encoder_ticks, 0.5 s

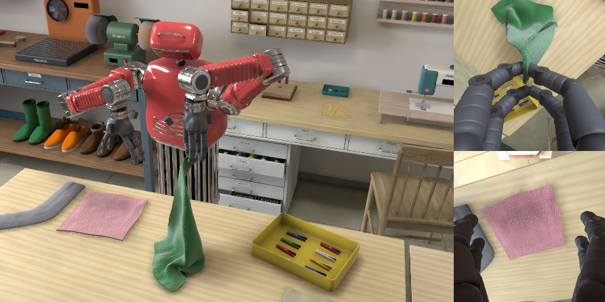R joints 93 6 -65 88 88 -114 -8, 470 40 204, 0 0 -100, 0 100 0, 126, tips 18 -74 147, 18 74 147, -18 74 147, -18 -74 147. L joints -24 137 37 84 123 -87 69, 537 391 329, 13 8 -99, -66 -73 -15, 0, tips 17 0 145, 18 -10 146, -18 -4 147, -18 5 146. Torso joints 397. Camera 1613 1100 1074, -76 -43 -49, -50 87 2
3106,2113,1304,3053,3044,746,1954,126,18,-74,147,18,74,147,-18,74,147,-18,-74,147,1769,3610,2470,2999,3446,1054,2835,0,17,0,145,18,-10,146,-18,-4,147,-18,5,146,397

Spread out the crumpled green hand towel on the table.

3106,2113,1304,3053,3044,746,1954,126,18,-74,147,18,74,147,-18,74,147,-18,-74,147,1791,3689,2542,2817,3504,916,2648,0,19,-25,128,18,28,120,-18,35,117,-18,-33,117,397
